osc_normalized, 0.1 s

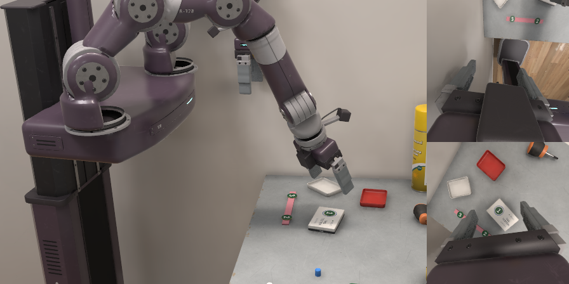R 468 109 908, 25 36 -90, 80 -60 -2, 94. L 246 251 1084, 0 0 -100, 0 -100 0, 94. Camera 718 -1291 1578, -33 87 -37, 94 33 -6

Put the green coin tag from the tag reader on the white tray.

[0.003, 0.003, -0.078, 0.003, 0.005, -0.052, -1.00, 0.000, 0.000, 0.000, 0.000, 0.000, 0.000, -1.00]
